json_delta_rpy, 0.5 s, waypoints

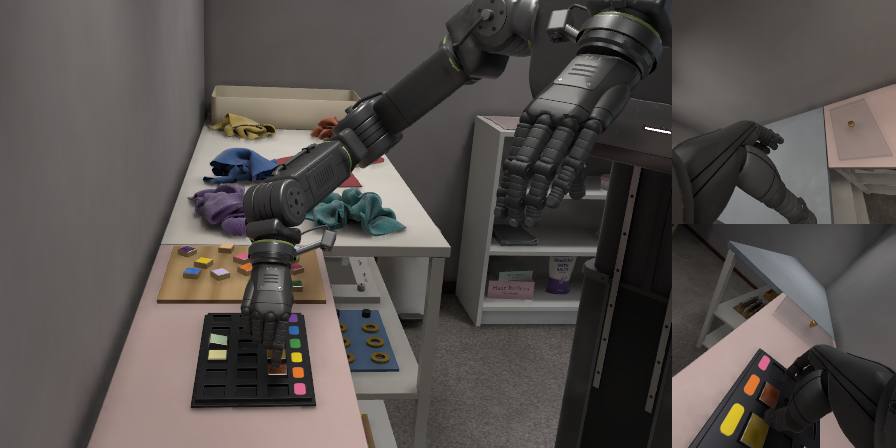R 445 -255 42, 0 0 -100, 64 77 0, 23, tips 12 14 105, 13 63 106, 6 37 56, -8 35 49, -18 34 44. L 465 122 360, 0 0 -100, -100 0 0, 81, tips 13 10 103, 18 -89 104, 3 -90 105, -11 -90 102, -24 -88 86. Base. Camera 967 425 519, -64 -70 -32, -75 66 5

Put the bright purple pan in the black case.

{"right": {"position": {"x": -57.9, "y": -85.4, "z": 11.6}, "rotation": {"roll": 0.2, "pitch": 0.3, "yaw": -34.4}, "grip": 0.31, "thumb": {"thumb_x": 0.8, "thumb_y": 0.0, "thumb_z": 0.0}, "index": {"index_x": 0.0, "index_y": 1.4, "index_z": 0.0}, "middle": {"middle_x": -1.0, "middle_y": -0.2, "middle_z": 6.3}, "ring": {"ring_x": 0.0, "ring_y": -0.7, "ring_z": 6.1}, "little": {"little_x": 0.9, "little_y": -1.0, "little_z": 5.1}}, "left": {"position": {"x": -0.4, "y": -0.1, "z": 0.3}}, "base": {"forward": -0.1, "left": 0.1, "turn_left": 0.0}}
